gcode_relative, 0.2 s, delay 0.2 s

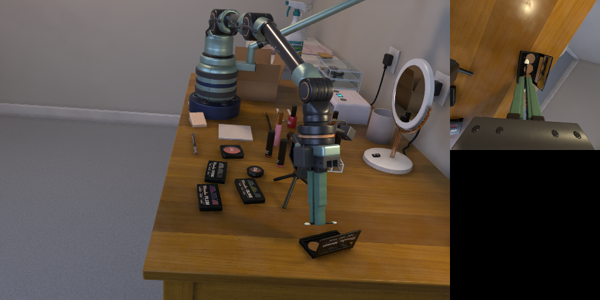R 651 196 53, 35 11 -93, 84 41 36, 3. Camera 1216 -15 467, -89 5 -45, 1 100 8

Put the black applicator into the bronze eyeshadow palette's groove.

G91 G1 X-0.2 Y1.6 Z-8.1 A0.0 B0.0 C0.3 S5.7
